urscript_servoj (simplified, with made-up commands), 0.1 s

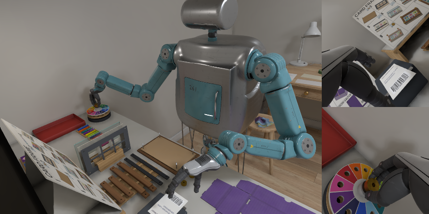R joints 14 30 46 92 -7 -90 36, 317 -691 913, 1 1 -100, 8 -100 -1, 21, tips 13 29 124, 24 66 125, 7 65 124. L joints 7 32 -17 125 11 -51 23, 496 198 948, 46 -12 -88, -85 23 -48, 96, tips 15 12 123, 21 -106 124, 4 -106 125. Torso joints 344. Base. Camera 849 511 1496, -60 -66 -46, -71 70 -8
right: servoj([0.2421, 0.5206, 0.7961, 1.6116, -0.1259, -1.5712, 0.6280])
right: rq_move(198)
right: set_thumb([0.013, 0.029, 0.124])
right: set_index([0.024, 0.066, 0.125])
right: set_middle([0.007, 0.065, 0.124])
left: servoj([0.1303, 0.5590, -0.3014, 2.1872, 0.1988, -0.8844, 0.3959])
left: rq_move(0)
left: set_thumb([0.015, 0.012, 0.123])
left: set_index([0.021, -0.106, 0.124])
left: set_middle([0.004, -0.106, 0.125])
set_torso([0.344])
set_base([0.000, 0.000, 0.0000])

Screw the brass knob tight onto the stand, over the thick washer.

right: servoj([0.4509, 0.5113, 0.7104, 1.4237, -0.4713, -1.7334, 1.0207])
right: rq_move(237)
right: set_thumb([0.018, 0.057, 0.113])
right: set_index([0.022, 0.050, 0.120])
right: set_middle([0.006, 0.053, 0.119])
left: servoj([0.1304, 0.5581, -0.3022, 2.1876, 0.1981, -0.8849, 0.3958])
set_base([0.000, 0.000, -0.0001])
